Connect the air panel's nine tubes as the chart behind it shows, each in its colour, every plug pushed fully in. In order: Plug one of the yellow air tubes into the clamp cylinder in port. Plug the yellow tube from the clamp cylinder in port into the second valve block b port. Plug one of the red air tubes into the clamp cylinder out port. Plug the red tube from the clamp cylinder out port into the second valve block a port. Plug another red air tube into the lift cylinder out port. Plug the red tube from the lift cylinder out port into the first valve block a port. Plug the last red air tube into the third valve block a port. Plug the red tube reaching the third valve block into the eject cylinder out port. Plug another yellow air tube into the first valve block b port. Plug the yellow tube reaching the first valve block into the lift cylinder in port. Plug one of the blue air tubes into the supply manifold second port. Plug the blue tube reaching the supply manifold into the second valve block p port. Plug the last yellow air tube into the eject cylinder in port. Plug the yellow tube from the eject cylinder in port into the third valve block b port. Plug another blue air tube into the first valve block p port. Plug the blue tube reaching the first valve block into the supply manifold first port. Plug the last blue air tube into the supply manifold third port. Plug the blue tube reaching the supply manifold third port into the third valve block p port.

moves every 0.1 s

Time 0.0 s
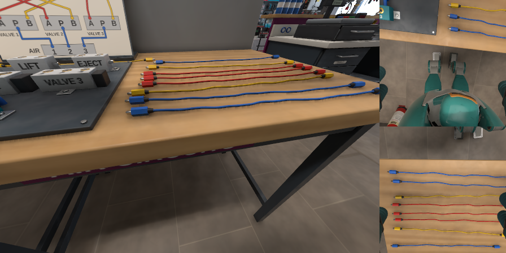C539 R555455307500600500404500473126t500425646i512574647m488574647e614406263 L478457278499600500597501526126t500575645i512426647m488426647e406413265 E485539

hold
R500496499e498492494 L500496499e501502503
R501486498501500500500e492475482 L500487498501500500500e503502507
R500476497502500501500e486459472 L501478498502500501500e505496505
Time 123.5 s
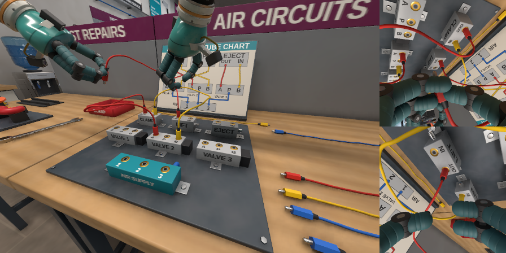C526 R493509343474581553433524430020t500481630i512517630m488518631e579448290 L448507340564570532485470594000t500509630i512500627m488488631e374462256 E500526

R475492467505482504500 L497530494500489500500t500492496i500502499m500513492
R471499464506479505500e506503499 L501540500500495500500t500494497i500501500
R470499463506478505500e504504500 L504544504
R471499463506478505500e502506501 L505540504t500492496
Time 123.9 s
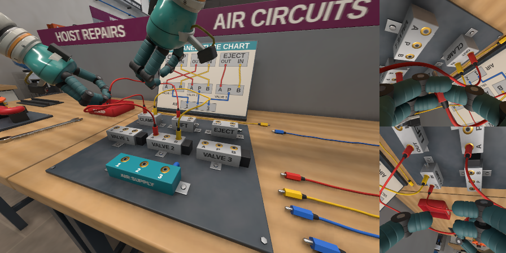C526 R481506327453574549454527415020t500481630i512517630m488518631e582449289 L448522340560570538476470592000t500510630i512501628m488488631e374466255 E500526

R472499465505479505500e500508502 L503534502t500490494i500503498m500514491
R478498472504484504500e499506501 L501522501t500489493i500504497m500516490
R485500481503489503500e498505501 L500514500
R492500490501494502500 L500507500t500492496i500501499m500513492
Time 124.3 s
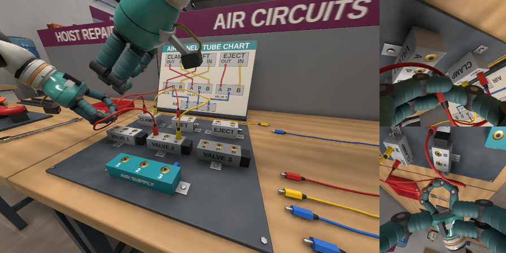C526 R471505314438567540475531408020t500481630i512517630m488518631e581451290 L449533340560570538476470592000t500510630i512501628m488488631e375471257 E500526

L500503500499499500500t500493496
hold
hold
Lt500491494i500503498m500514491
L500501500t500489493i500504497m500516490
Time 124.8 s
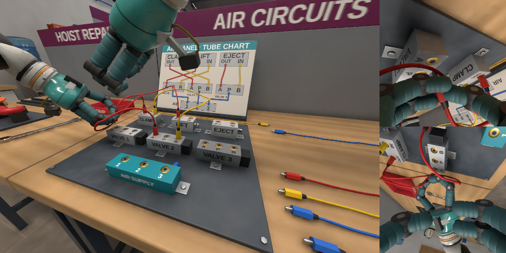C526 R471505313437567539476530408020t500481630i512517630m488518631e581451290 L449534340560571538475471592000t500510630i512501628m488488631e375471257 E500526

L500504501501500501500
L500508501t500492496i500502499m500514492
L501509500t500493496i500501499m500513492
L500508500
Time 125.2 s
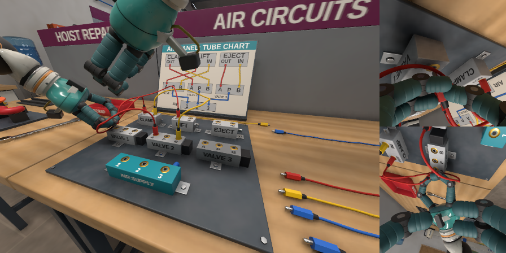C526 R471505313437567539476530408020t500481630i512517630m488518631e581451290 L449536340559571539476470592000t500510630i512501628m488488631e375472257 E500526

L499506500i500501499
L499505499t500492496
L497505498t500490493i500502499m500511495
L495505497t500488492i500503498m500512495
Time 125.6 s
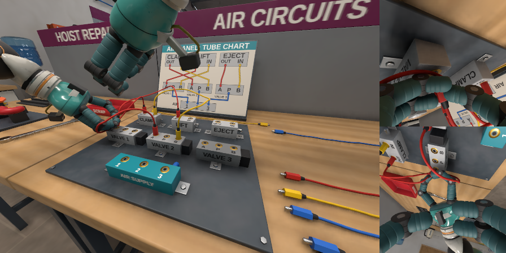C526 R471505313437567539476530408020t500481630i512517630m488518631e581451290 L449537340559570539476470592000t500510630i512501628m488488631e375473257 E500526

L494505496t500487491i500504497m500514494
L493505496499500501500t500485489i500506496m500515492
L493506496498500502500t500484488i500507495m500517491
L494508497497500504500t500482486i500508494m500518489
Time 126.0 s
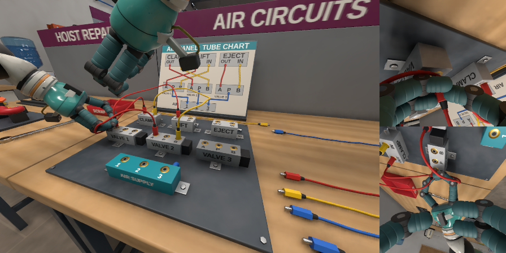C526 R471505313437567539476530408020t500481630i512517630m488518631e581452290 L447538339559571539476470592000t500509630i512501628m488488632e374473256 E500526

L495509497496500506500
L496511497494500509500
L496513497493500510500
L495514497492500510500
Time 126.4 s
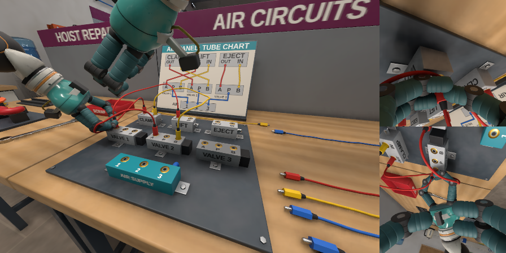C526 R471505313437567539476530408020t500481630i512517630m488518631e581452290 L447538340553577535478472594000t500509630i512502627m488488632e376470260 E500526

hold
L495511497497500504500
hold
hold
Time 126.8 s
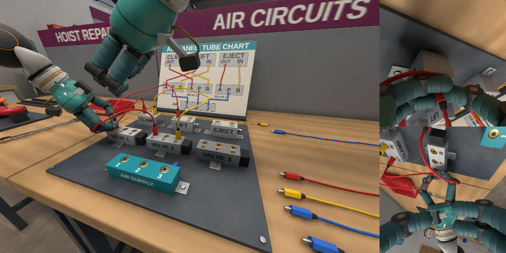C526 R471505313437567539476530408020t500481630i512517630m488518631e581452290 L447539340548582532480475595000t500509630i512502627m488488632e378470262 E500526

Rt500496499i500505500m500504500 L496508497t500483487i500507495m500518490
Rt500488501i500513500m500513500 L497505498t500488491i500501498m500513493
Rt500484504i500520509m500520509 L498503498t500500497i500489502m500503497
Rt500483512i500521516m500521516 L499501499t500509500i500481503m500496499
